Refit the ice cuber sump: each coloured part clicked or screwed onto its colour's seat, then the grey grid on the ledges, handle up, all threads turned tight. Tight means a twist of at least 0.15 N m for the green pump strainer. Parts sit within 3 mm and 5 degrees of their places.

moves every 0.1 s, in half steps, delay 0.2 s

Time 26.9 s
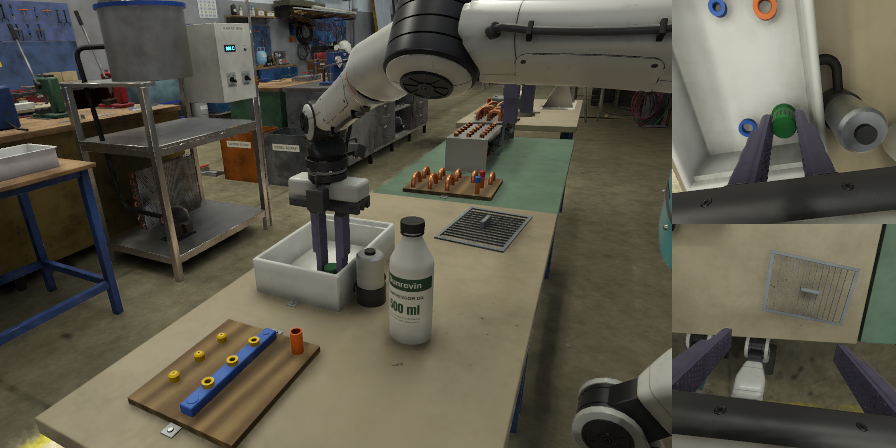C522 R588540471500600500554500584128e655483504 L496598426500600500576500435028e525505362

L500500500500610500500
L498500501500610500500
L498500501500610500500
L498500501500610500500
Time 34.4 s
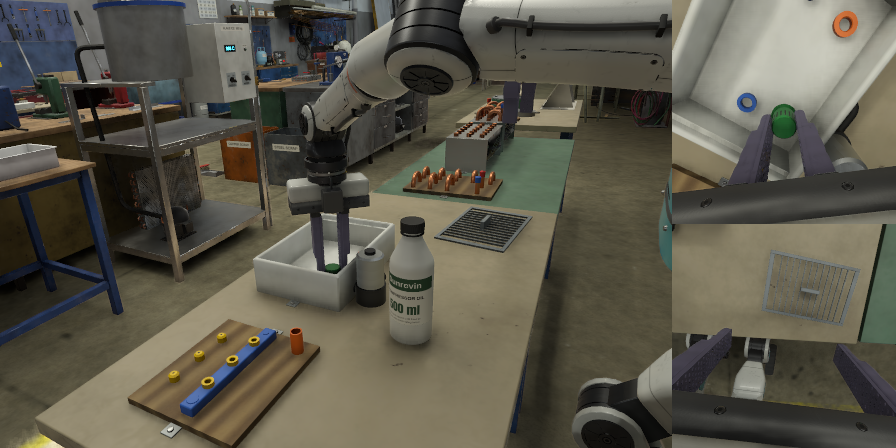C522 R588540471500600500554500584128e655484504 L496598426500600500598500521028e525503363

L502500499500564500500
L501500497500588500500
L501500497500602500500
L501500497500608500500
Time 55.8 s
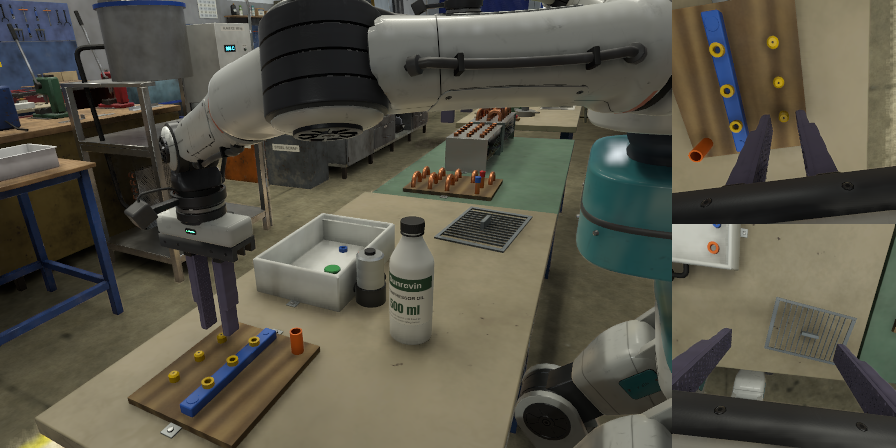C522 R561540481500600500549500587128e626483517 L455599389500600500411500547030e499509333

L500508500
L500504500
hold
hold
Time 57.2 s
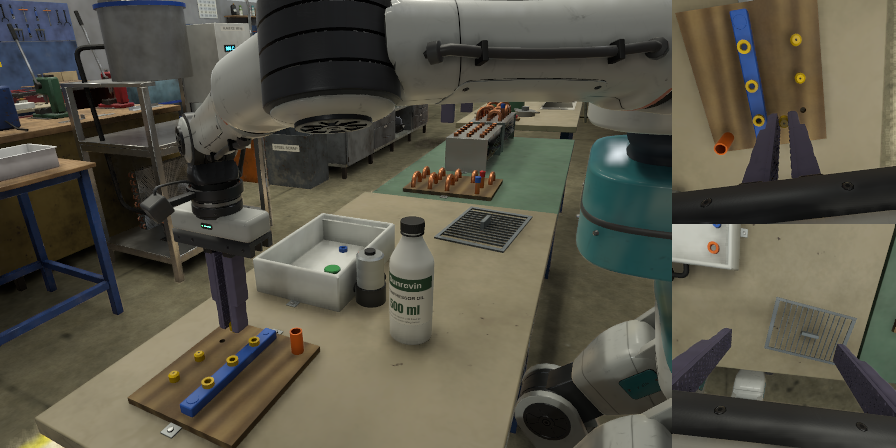C522 R561540481500600500549500587128e626483517 L464593384499600500412499547011e502503320

L509512495
hold
hold
L501500502
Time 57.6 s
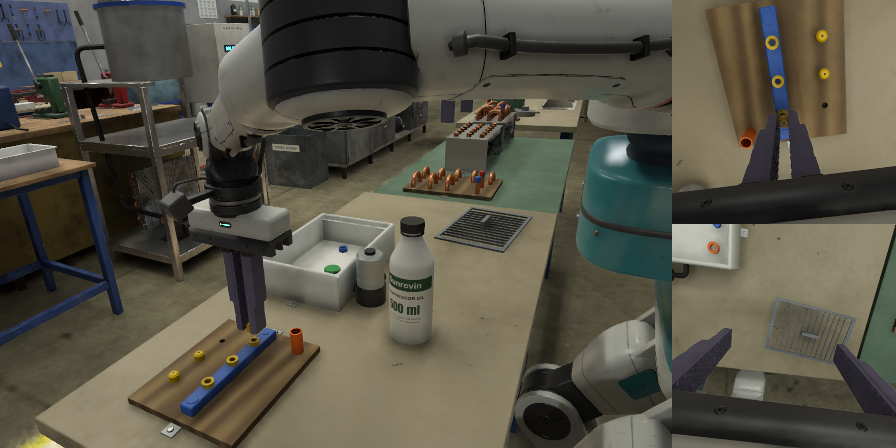C522 R561540481500600500549500587128e626483517 L469594382500600500411500547011e502504318

L501502502
L502504499
L501508497
L499512498
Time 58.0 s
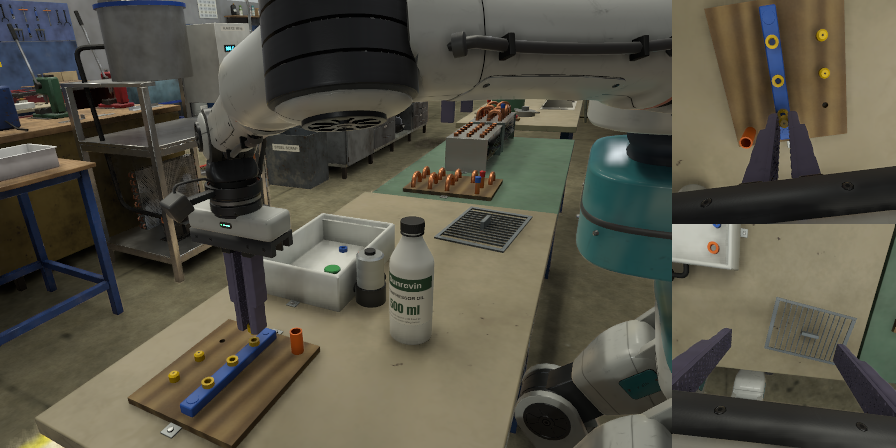C522 R561540481500600500549500587128e626483517 L469594382500600500411500547011e502504319

L499514498
L500514500
L500514500
L500510500
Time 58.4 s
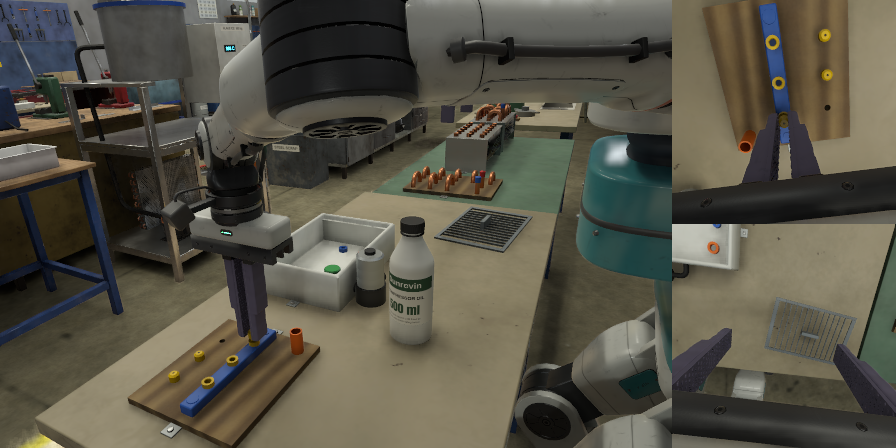C522 R561540481500600500549500587128e626483517 L469597382500600500411500546011e502505319

hold
hold
L500504500501500497510
L500502500
L500500500
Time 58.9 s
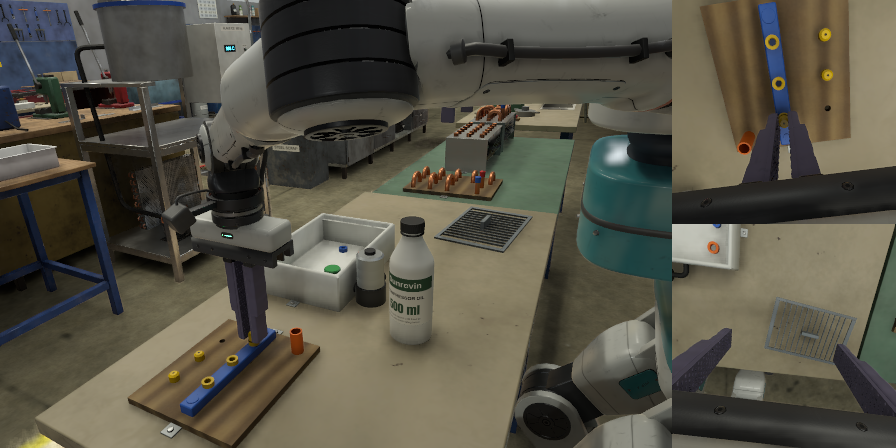C522 R562540481500600500549500587128e626483517 L469597382500600500411500546011e502505319

L500498500
L500482500e499486503
L498470501
L491468500
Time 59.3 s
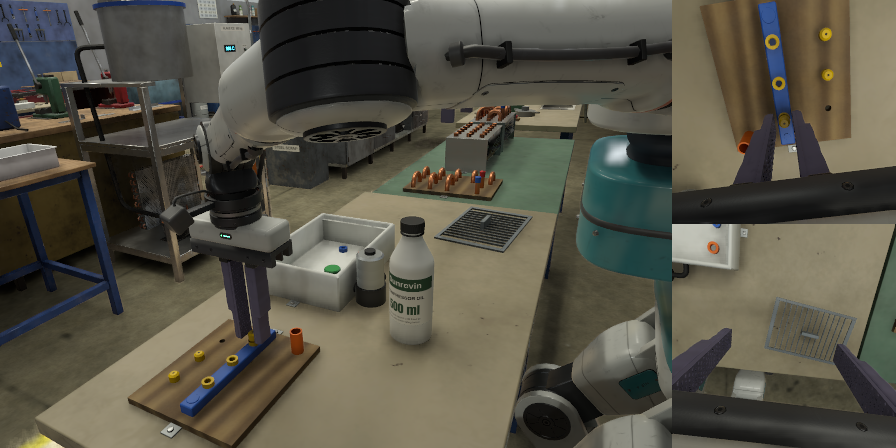C522 R561540481500600500549500587128e626483517 L469597382501600500411501547021e502505319

L479474495500500500508
L457486491
L436498491
L430512488
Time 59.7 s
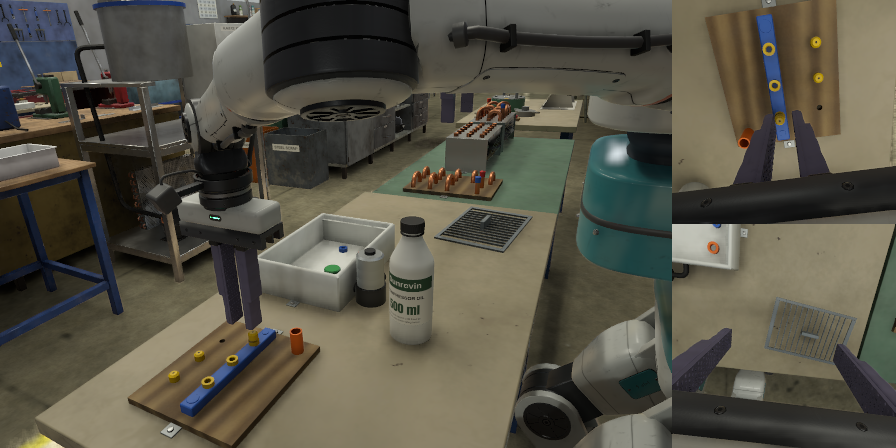C522 R561540481500600500549500587128e626483517 L465590381500600500411500547021e502502319

L436522491
L458528493
L480528497
L493518499
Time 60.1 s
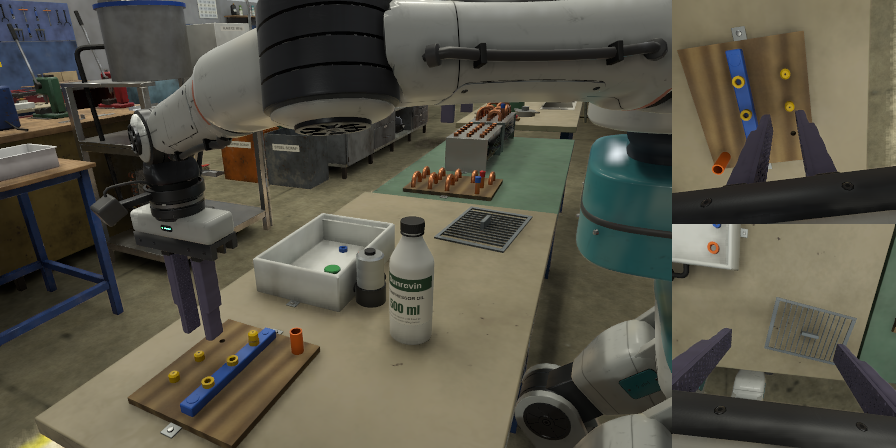C522 R561540481500600500549500587128e626483517 L451593379501600500411501546029e500505325

hold
L500502500
hold
L500502500
L500510500
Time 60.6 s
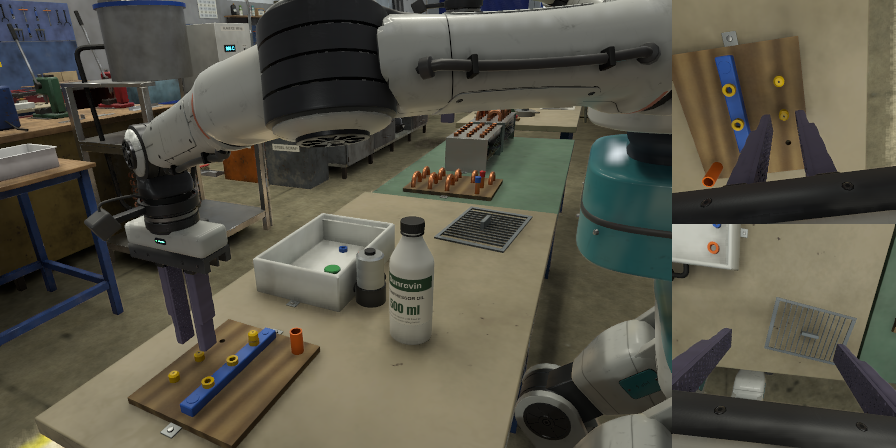C522 R561540481500600500549500587128e626483517 L450597379501600500411500547029e500508327

L500520500
L500526500
L500524500498502501470
L500516500
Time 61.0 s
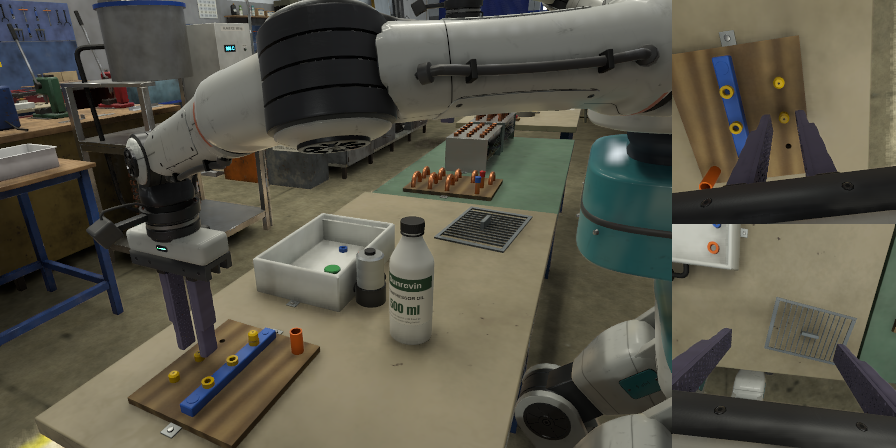C522 R561540481500600500549500587128e626483517 L450600379501600500411500546029e500509328

L498508501
hold
hold
hold
